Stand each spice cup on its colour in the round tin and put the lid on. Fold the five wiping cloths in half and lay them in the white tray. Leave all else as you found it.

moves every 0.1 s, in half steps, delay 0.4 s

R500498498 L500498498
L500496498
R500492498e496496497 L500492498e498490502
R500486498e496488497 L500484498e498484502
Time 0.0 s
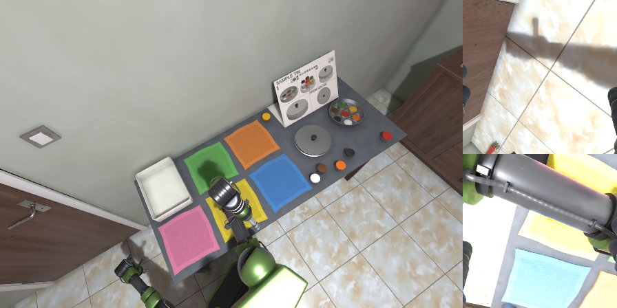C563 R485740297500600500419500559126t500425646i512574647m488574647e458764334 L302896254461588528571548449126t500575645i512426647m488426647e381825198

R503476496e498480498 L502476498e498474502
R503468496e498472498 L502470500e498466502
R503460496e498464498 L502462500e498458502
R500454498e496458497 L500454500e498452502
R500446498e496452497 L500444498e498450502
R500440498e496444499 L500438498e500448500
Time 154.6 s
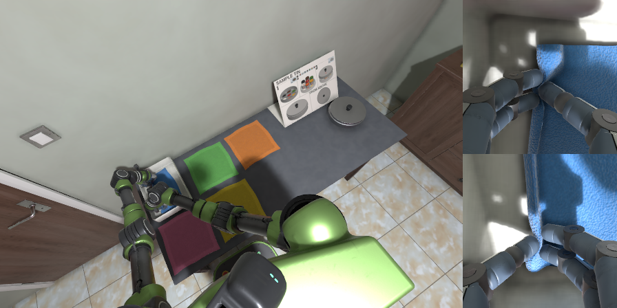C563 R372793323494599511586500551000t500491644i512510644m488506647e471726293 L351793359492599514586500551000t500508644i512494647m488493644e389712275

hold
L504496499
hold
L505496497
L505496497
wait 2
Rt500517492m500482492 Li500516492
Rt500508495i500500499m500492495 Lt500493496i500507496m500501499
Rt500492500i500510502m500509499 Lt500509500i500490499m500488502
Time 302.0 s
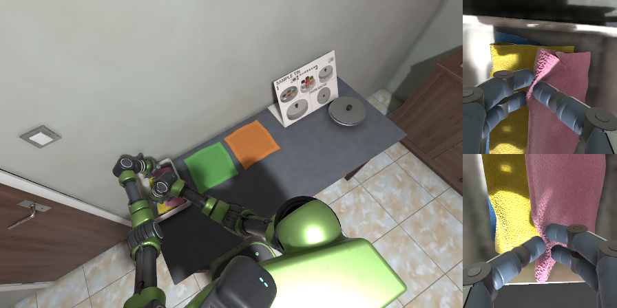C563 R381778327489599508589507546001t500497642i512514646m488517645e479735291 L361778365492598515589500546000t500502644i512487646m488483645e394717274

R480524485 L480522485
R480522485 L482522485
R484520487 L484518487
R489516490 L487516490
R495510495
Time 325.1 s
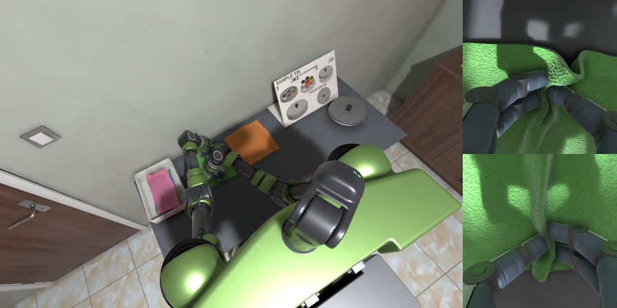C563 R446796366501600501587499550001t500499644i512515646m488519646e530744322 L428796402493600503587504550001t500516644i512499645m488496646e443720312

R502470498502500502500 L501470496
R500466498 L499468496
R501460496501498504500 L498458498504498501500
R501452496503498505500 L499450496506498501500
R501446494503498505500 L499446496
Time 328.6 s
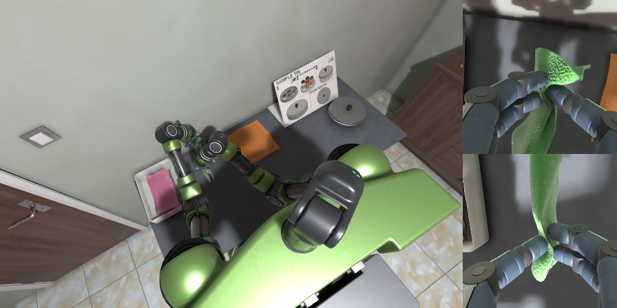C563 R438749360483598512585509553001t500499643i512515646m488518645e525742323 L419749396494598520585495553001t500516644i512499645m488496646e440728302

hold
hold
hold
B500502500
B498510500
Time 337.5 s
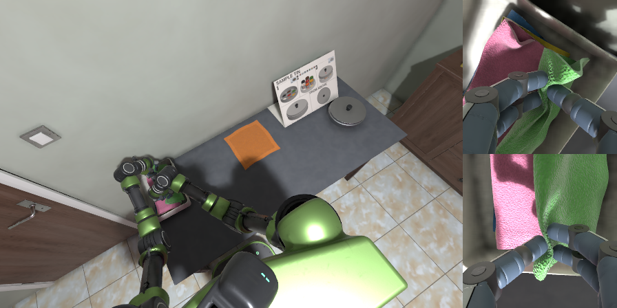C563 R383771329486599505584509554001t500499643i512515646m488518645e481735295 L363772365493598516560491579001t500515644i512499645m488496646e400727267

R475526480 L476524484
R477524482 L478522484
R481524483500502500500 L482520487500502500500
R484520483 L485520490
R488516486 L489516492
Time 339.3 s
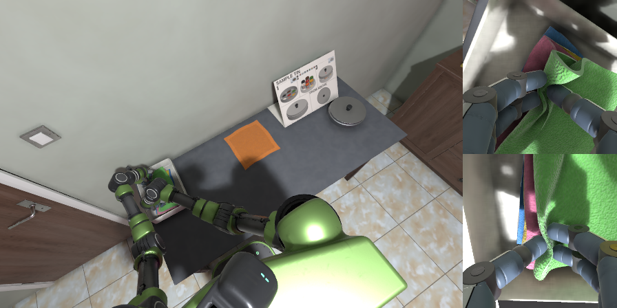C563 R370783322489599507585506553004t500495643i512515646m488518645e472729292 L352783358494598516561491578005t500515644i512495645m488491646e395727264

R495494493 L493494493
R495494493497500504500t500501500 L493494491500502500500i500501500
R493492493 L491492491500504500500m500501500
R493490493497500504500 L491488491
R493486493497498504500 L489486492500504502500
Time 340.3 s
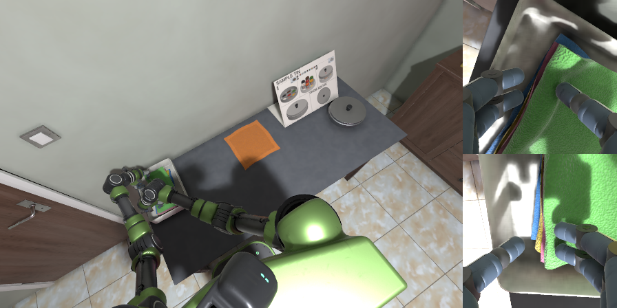C563 R367781319486599505584509553028t500477645i512522646m488522646e470728292 L348781355494598517564491577030t500524646i512477647m488477647e393726264

R514456498 L512454502500520502500
R518454501497498504500 L519454505500520502500
R522458504 L523456508500518502500
R521464505 L525464510500516502500
R519474507 L523474510500512500500
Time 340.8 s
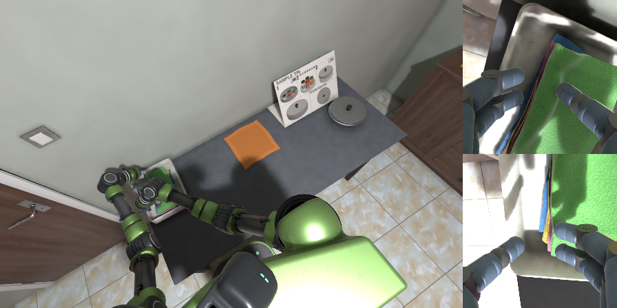C563 R367773318482598503584514553028t500477645i512522646m488522646e472730292 L347773355495598518572491568030t500524646i512477647m488478647e391725264

R514484504 L517484507
hold
L504496499
hold
hold
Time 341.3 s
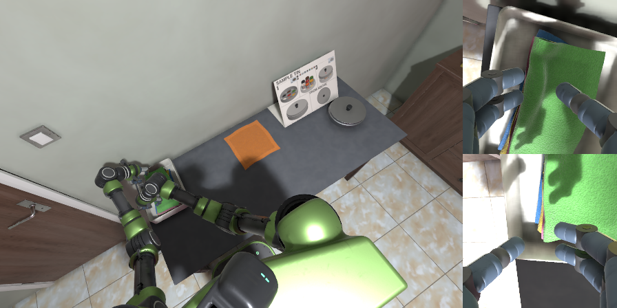C563 R371767320481598502583515554028t500477645i512522646m488522646e474731292 L351767357496598519579492560030t500524646i512477647m488478647e391723267

hold
R514498502500502500500t500495500i500505500m500505500 L512498502500502502500t500504500i500497500m500496500
R525498508500504500500t500492500i500508500m500508500 L523496506498506502500t500508500i500492500m500492500
R542496513500508500500 L542494513497512504500m500492500
R556494519502508500500m500505500 L556494517495518503500
R567494523502510498500 L568494521495520505500
R575496524500510498500 L573496522493520505500
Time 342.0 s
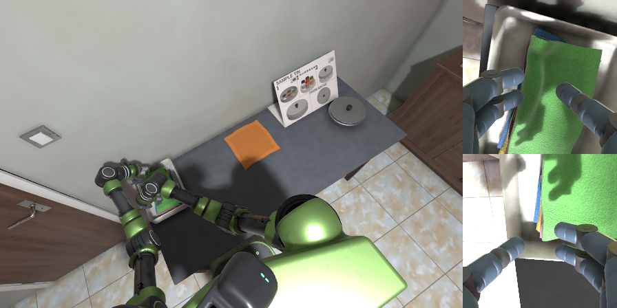C563 R371766320481598502583515554029t500476645i512523646m488522646e474731292 L352767357496598519580492560031t500525646i512477647m488477647e392723267

R583500524501506496500 L584498522
R590504523501502494500 L590504521496506501500
R596508522499498494500 L594508519496500499500
R598510522499498492500 L596508520
R599510524499498492500 L598510518496498499500
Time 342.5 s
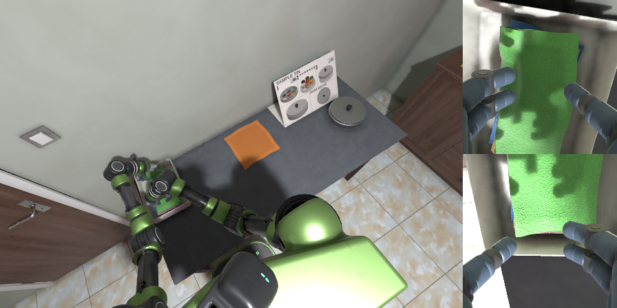C563 R383766324482598504586514548044t500469645i512530646m488530646e483737291 L363766361495599516586496550046t500532646i512469647m488469647e396723270

R597510524499498492500 L598510518
R597510524499498492500 L598510520496498499500
R596510522499496492500 L596510520
R586510518 L587508516496498497500
R574508516501498494500 L573506512
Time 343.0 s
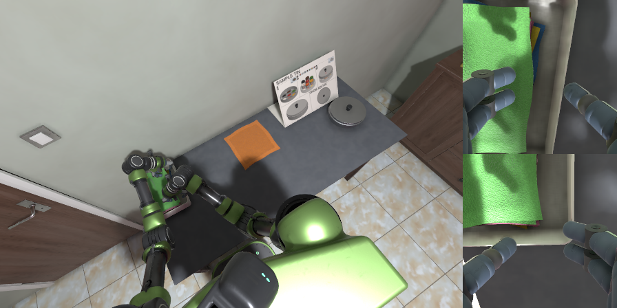C563 R403768329486599504587511548044t500469645i512530646m488530646e495743290 L383768365495599513587498549046t500532646i512469647m488469647e405726271

R555506511 L555504509
R539504508501498496500 L538504506
R522502504 L522502504
hold
hold
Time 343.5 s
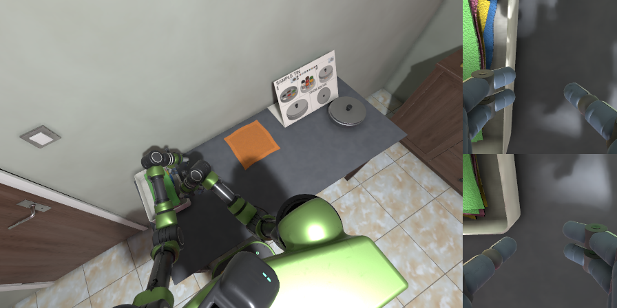C563 R424770334490599504586507550044t500469645i512530646m488530646e506747287 L403770369496599510587499550046t500532646i512469647m488469647e415728273

hold
R500498498
hold
hold
R498498498 L499498496
hold
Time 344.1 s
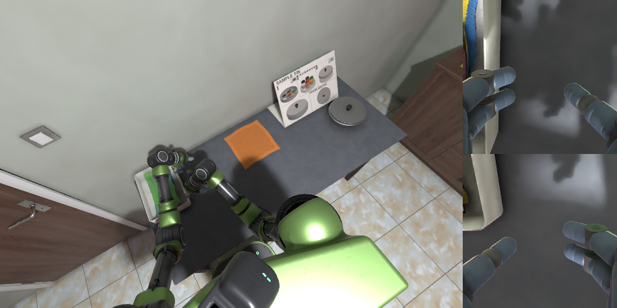C563 R428771335492600504586505551044t500469645i512530646m488530646e507747287 L407771370496599510587498550046t500532646i512469647m488469647e416728273

hold
L500498498
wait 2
B500498500
B501491500
B502482500
B504472500
B505463500
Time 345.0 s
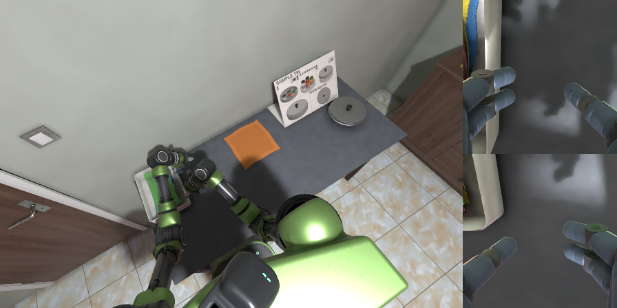C563 R427771335492600504586505551044t500469645i512530646m488530646e507747287 L407771370496599510587498550046t500532646i512469647m488469647e416728273

B506455500
B506448500
B507442500
B507438499
B508435499
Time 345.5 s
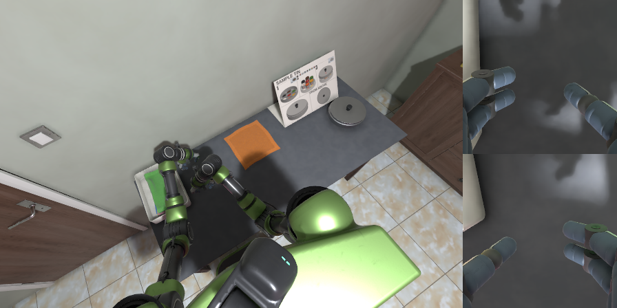C563 R436770342492600504586505551044t500469645i512530646m488530646e516747294 L416771377497599510587498550046t500532646i512469647m488469647e425728280

B508433500
B508433500
B508434499
B508437499
B508441500
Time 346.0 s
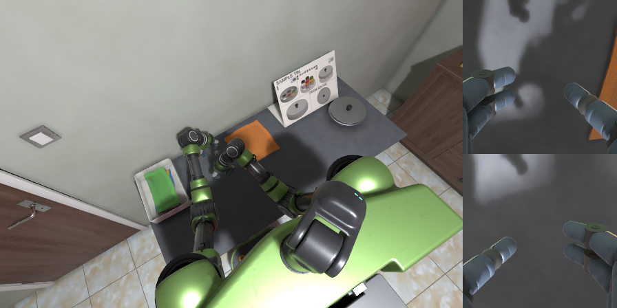C563 R465770364492600504586505551044t500469645i512530646m488530646e548747318 L445771399496599510587498550046t500532646i512469647m488469647e457728304

B507446500
B506453500
B505460500
B504468500
B502478500
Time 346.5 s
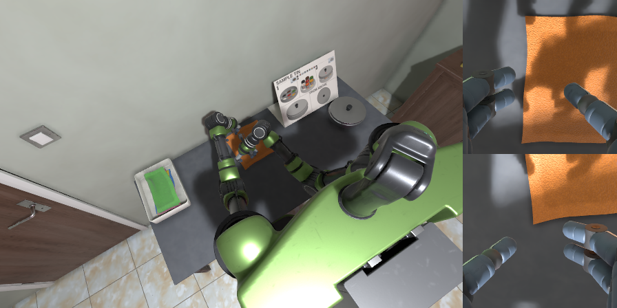C563 R493771385491600504586506550044t500469645i512530646m488530646e575747339 L473771420496599510587498550046t500532646i512469647m488469647e484728324

B501488500
hold
hold
hold
hold
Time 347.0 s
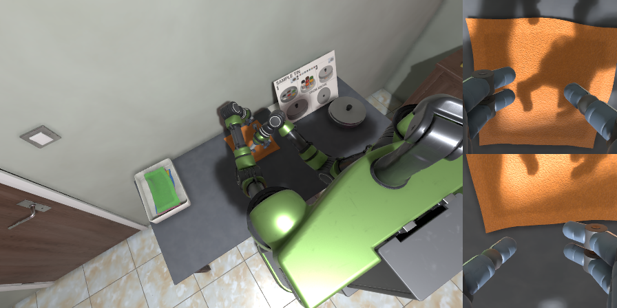C563 R507771396491600503586506550044t500469645i512530646m488530646e586747347 L487771431496599510587499550046t500532646i512469647m488469647e495728333

hold
R504508503 L502508502t500502500i500498500m500498500
R503518507500498498500 L499518504498498500500
R502532511499498496500 L499532508i500499500m500499500
R502540514499496494500 L498538512498496500500
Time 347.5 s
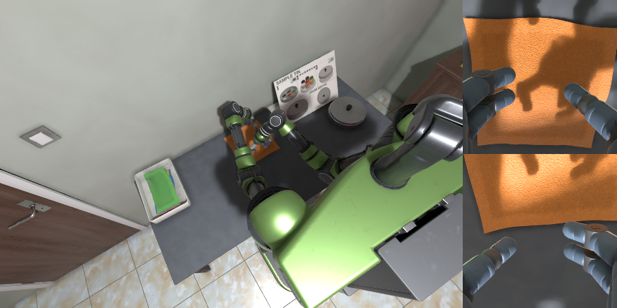C563 R507770396492600504586505550044t500469645i512530646m488530646e587747348 L487771431496599510587498550046t500532646i512469647m488469647e496728334

R501546516499496494500 L498544514496496499500
R503548517499496494500 L497546516496494499500
R503548517499496496500 L497548516
R503546517499496496500 L498546514498496500500
R504542513499496496500 L498542510498496502500
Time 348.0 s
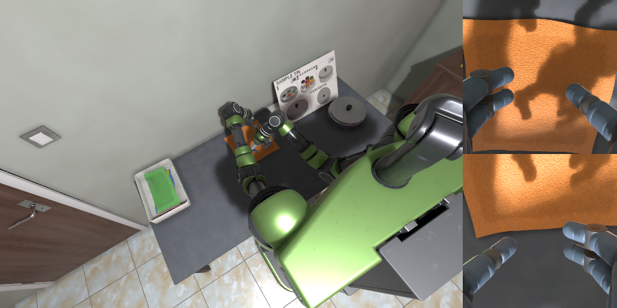C563 R508776398494600503585503552044t500469645i512530646m488530646e587747349 L487776433496600509586499551049t500534646i512468647m488468647e496726336

R503536509501498496500 L499534508498496502500
R501530506501498496500 L501528504498498502500
R502526502 L502524502
R500524500500500498500 L502522498498500502500
R500522498 L500522498498500502500
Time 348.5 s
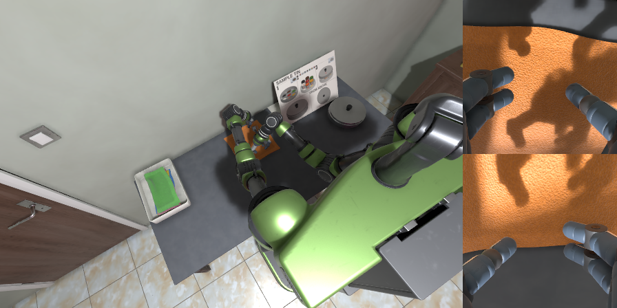C563 R509787402498600501584501554044t500469645i512530646m488530646e586746351 L486787436496600506584500554049t500534646i512468647m488468647e495722340

R500522498498500498500 L500520498498500502500
R500520498 L500520498498500502500
R500516498 L500516498
R500510500 L501512496500500502500
R500506498 L500506498
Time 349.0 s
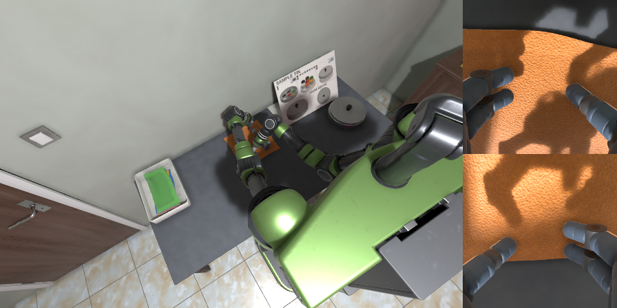C563 R509792402500600501584499555044t500469645i512530646m488530646e585746351 L486792437495600503584502555049t500534646i512468647m488468647e495719343

R500506498 L501504496
R500506498 L500504498
L501504496
hold
R500502498
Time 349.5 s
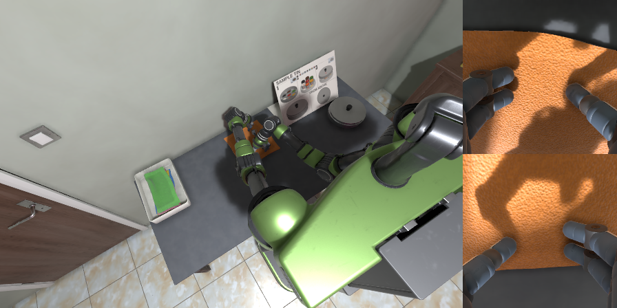C563 R509796403501600500584499555044t500469645i512530646m488530646e585746351 L486796437494600503584503555049t500534646i512468647m488468647e495718344

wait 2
Rt500505500i500496500m500495500 Lt500494500i500505500m500505500
hold
Ri500495500 Li500505500m500505500
Rt500505500i500495500m500495500 Lt500499500i500506500m500505500
Rt500505500i500495500m500495500 Li500506500m500505500
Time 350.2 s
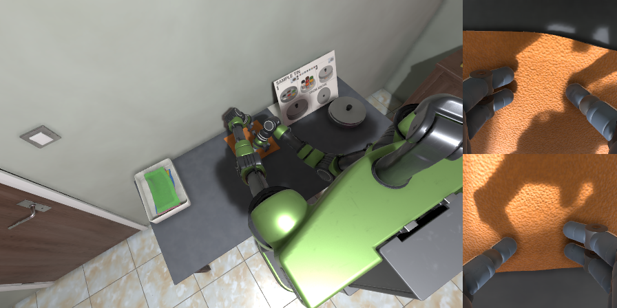C563 R509796402501600501584499555044t500469645i512530646m488530646e585746351 L486796437494600503584503555049t500534646i512468647m488468647e495718344

Rt500505500i500495500m500495500 Li500506500m500505500
Rt500505500i500495500m500495500 Li500506500m500506500
Rt500506500i500494500m500495500 Li500506500m500506500
Rt500506500m500494500 Li500506500m500506500
Rt500507499i500493499 Li500506500m500507500
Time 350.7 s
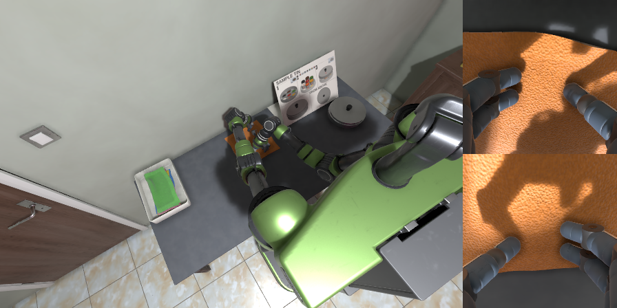C563 R509796403501600501584499555035t500474646i512527647m488525647e585746351 L486796437494600503584503555039t500532646i512476647m488474647e495718344

Rt500507499i500493499m500494499 Li500506499m500507499
Rt500507499i500493499m500494499 Li500506499m500507499
Rt500506500i500494500m500494500 Li500506500m500508499
Rt500505500i500494500m500494500
Rt500506500i500493500m500494500 Li500505500m500506499
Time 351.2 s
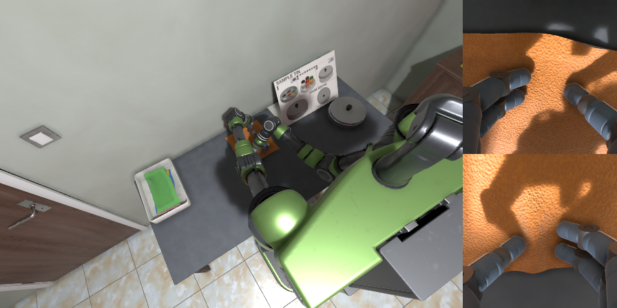C563 R509796403500600501584499555026t500479646i512523647m488520647e585746351 L486796437494600503584503555033t500532646i512485647m488479648e495717344

Rt500507499i500492499m500493499 Li500505500m500507500
Rt500507499i500497498m500493499 Li500506500
Rt500506499m500493499 Li500506500m500507500
Rt500506500i500498499m500493499 Li500506500m500503499
Rt500505500i500499500m500498499 Lt500495499i500503499m500506498
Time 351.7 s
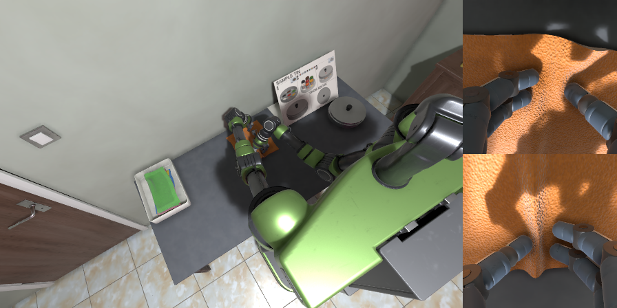C563 R509796403501600501584499555016t500485646i512520648m488516648e585746351 L486796437494600503584503555027t500532646i512491647m488486647e495717344

Rt500506500 Lt500491498i500505497m500509496
Rt500503498i500498499m500495498 Lt500489497i500506496m500510496
Rt500506496i500495498m500491497 Lt500491498
R502504498t500509495i500492497m500488496 Lt500494499i500504498m500506498
Rt500509496i500493498
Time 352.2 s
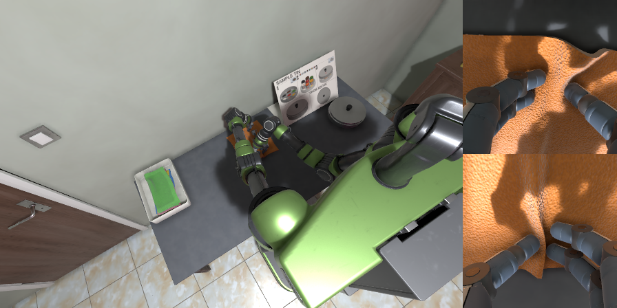C563 R509796403501600501584499555007t500491646i512519647m488513648e585746351 L486796437494600503584503555022t500532646i512497648m488488648e495717344

Lm500504499
Lt500496499i500503499
hold
Lm500503499
Li500504499
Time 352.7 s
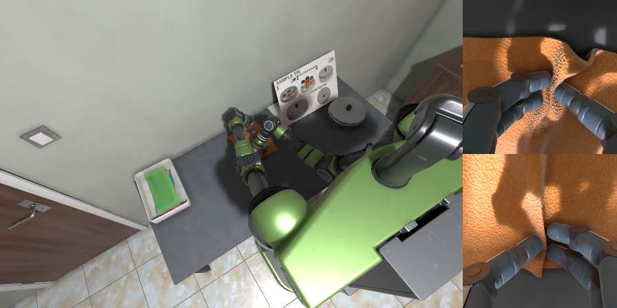C563 R509796403501600501584499555002t500494645i512514646m488512647e585746351 L486796437494600503584503555005t500522644i512502644m488498645e495718344

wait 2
Rt500513494i500492498m500486495 Lt500491497i500507497m500506497
Rt500518491i500488496m500482493 Lt500485495i500511495m500511495
R502494498t500518490m500482492 L502492498i500511495
R502486498 L502482498i500511495
R502478498502500502500 L502474498t500485495m500509496
R502472498 L500470498502500500500i500511494
R503470496502500502500 L501470496m500510495
R501468496502500502500 L501468496
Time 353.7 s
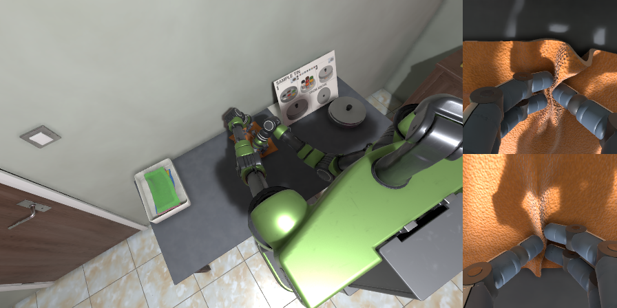C563 R509796403501600501584499555000t500495645i512512645m488511647e585746351 L486796437494600503584503555001t500520644i512503644m488501644e495718344

R499464496502502502500 L499462496502498500500t500485494
R497456495501502504500 L499456496504498501500
R497450495503502505500 L497450493506496501500
R497446493503502507500 L497444493506496501500
R495444493 L495442493506496499500
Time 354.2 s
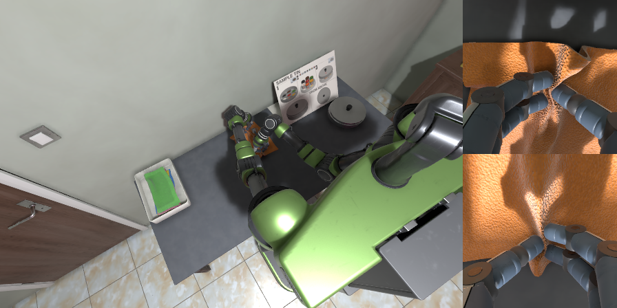C563 R509790403499600502584500555000t500495644i512512645m488511647e585746351 L486790437494600504584503555000t500519644i512503645m488502644e495720342

R493442491503500507500 L495442493506494499500
R491442491503500505500 L493442493506494501500
R488442488503502507500 L489444490506494501500
R480442485503502507500 L482442485506494501500
R473440479505502507500 L473438481506494499500
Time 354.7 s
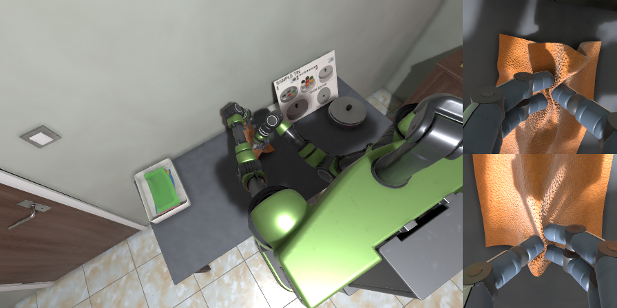C563 R508779402495600504584502554000t500495644i512512645m488511647e585746351 L486779436494600508582501557000t500519644i512503645m488502644e496725337

R464438474505504507500 L467438476509492497500
R460436471505504507500 L462438474509492497500
R458438471505504507500 L460438471509492497500
R458436471505502509500 L460436473508492499500
R460440471505502509500 L462438474508492499500
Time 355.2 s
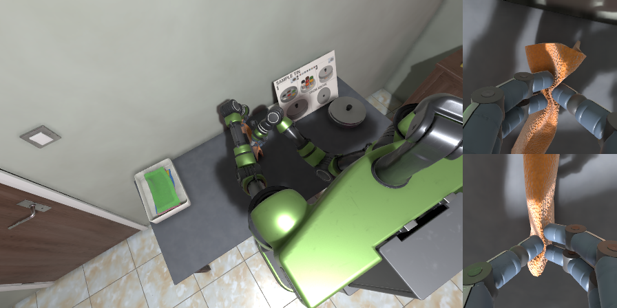C563 R504766399490599507585505553000t500495644i512512645m488510647e583745351 L482766434493599512580498561000t500519644i512503645m488502644e494728334

R462442472503502507500 L464442474506492499500
R469452477503502507500 L471454479506494499500
R479464482 L478466484
R488480488 L487480492
hold
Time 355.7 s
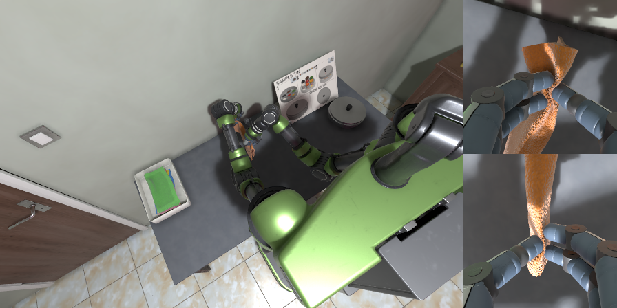C563 R495754394486598510586507551000t500495644i512512645m488510647e578744351 L474754429494598518576493564000t500519644i512504645m488502644e492730331

L500494500500498500500
hold
hold
hold
hold
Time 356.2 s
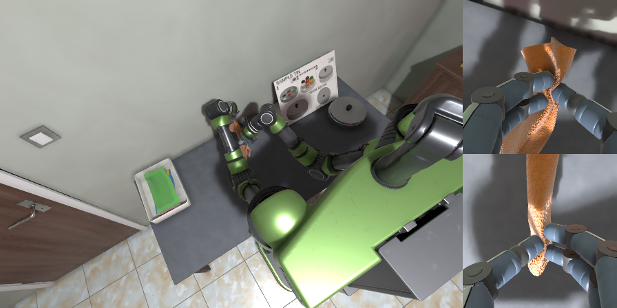C563 R490747391483598512586509551000t500495644i512512645m488510647e574742352 L469747426494598520575491566000t500519644i512504645m488502644e489730330

hold
hold
hold
hold
hold
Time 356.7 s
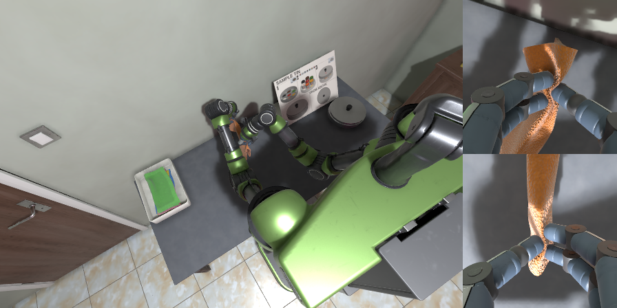C563 R490747391483598512586509551000t500495644i512512645m488510647e574742352 L469747426494598520574491567000t500519644i512504645m488502644e490730330

hold
hold
hold
B500503500
B499511500
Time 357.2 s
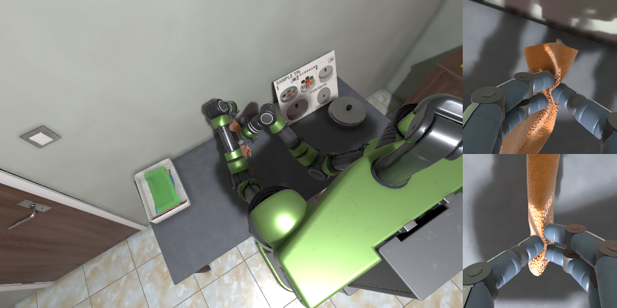C563 R490747391483598512586509551000t500495644i512512645m488510647e574742352 L469747426494598520574491567000t500519644i512504645m488502644e490730330

B497520500
B496529500
B495538501
B494546501
B493552501
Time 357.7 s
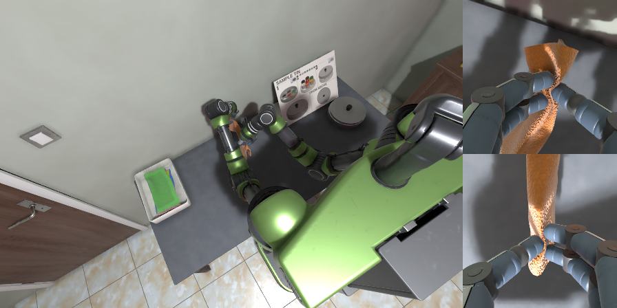C563 R489747390483598512586509550000t500495644i512512645m488510647e573742351 L469747425493598520574492567000t500519644i512504645m488502644e488730329

B492557500
B491562500
B491565501
B491566501
B491566501
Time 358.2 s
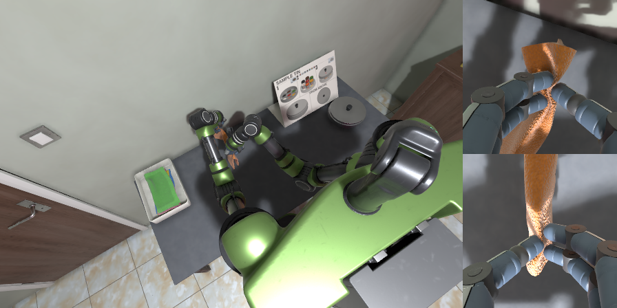C563 R468747374483598512586509551000t500495644i512512645m488510647e550742333 L448747409493598520574491567000t500519644i512504645m488502644e465730311

B491565501
B492563501
B492559501
B493554501
B494547500
